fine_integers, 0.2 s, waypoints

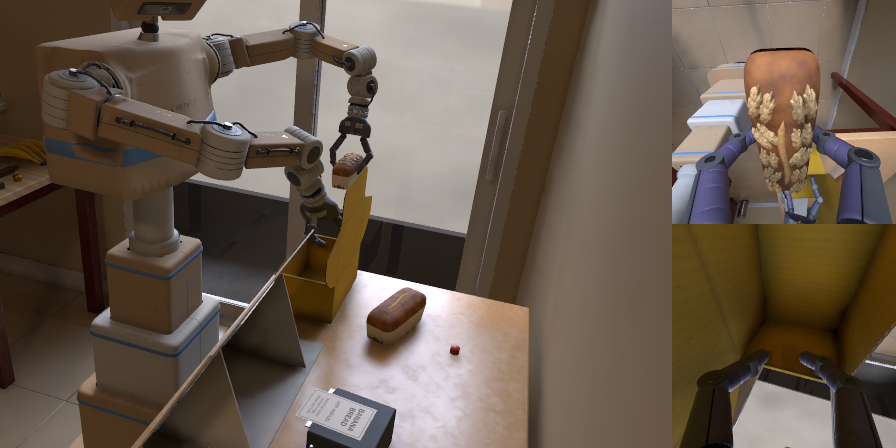R 451 82 961, 22 39 -89, -97 -1 -25, 35, tips 0 -26 146, 0 26 147. L 394 393 1043, 0 -31 -95, 100 0 0, 51, tips 0 35 146, 0 -33 146. Base. Camera 798 -1189 1628, -23 87 -42, 95 30 8
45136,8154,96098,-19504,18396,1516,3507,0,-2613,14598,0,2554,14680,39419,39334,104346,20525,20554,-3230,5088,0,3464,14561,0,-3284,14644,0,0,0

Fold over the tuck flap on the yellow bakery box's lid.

44679,6273,99020,-19437,18286,1878,3551,0,-2636,14604,0,2586,14687,40055,33903,104619,20490,20528,-3298,3593,0,2682,14408,0,-2173,14434,2,-10,4
